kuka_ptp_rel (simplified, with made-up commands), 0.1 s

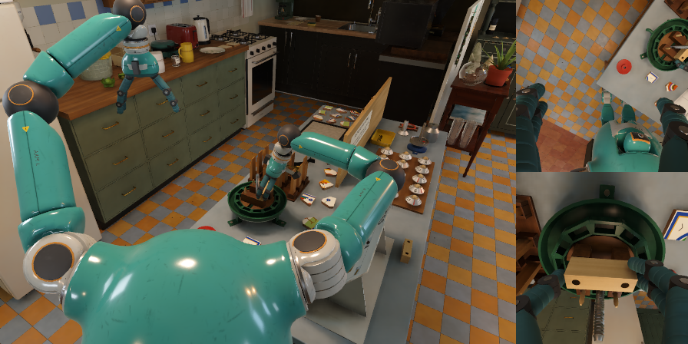R joints 97 69 -67 100 -83 75 77, 542 -169 128, 15 25 -96, -91 41 -3, 75, tips 0 -50 145, 12 38 146, -12 46 147. L joints 150 56 -91 63 -55 115 -46, 486 168 454, 0 0 -100, 0 -100 0, 126, tips 0 75 145, 12 -74 147, -12 -74 147. Torso joints 435. Base. Camera -339 -113 803, 82 -2 -57, -2 -100 1

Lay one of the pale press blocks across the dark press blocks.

R: GRIP(84.3)
R: SET_thumb({thumb_x 0.0, thumb_y -2.7, thumb_z 0.0})
R: SET_index({index_x 0.0, index_y 5.1, index_z 0.0})
R: SET_middle({middle_x 0.0, middle_y 3.2, middle_z 0.0})
L: PTP_REL {A1 0.01, A2 0.03, A3 0.00, A4 0.05, A5 0.01, A6 -0.01, A7 0.02}
